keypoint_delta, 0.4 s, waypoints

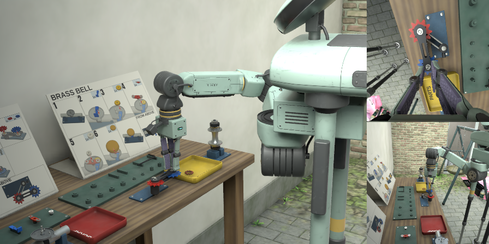R -57 593 1458, 0 100 0, -64 0 77, 15. Camera 675, -1 30 95, 100 4 0

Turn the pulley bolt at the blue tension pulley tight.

R495500502512500532487500470
